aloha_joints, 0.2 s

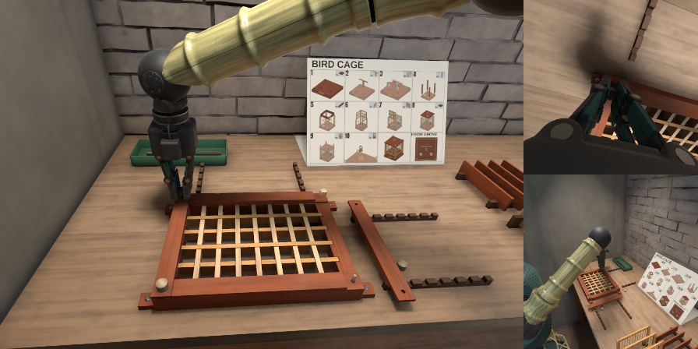R joints 128 0 55 87 -45 -65 72, 708 201 72, 0 0 -100, -13 -99 0, 13. Torso joints 410. Camera 190 154 450, 80 -20 -57, -21 -98 4
[2.237, -0.003, 0.959, 1.520, -0.784, -1.137, 1.254, 0.12, 0.410]

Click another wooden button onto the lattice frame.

[2.233, -0.006, 0.955, 1.520, -0.785, -1.131, 1.254, 0.00, 0.410]
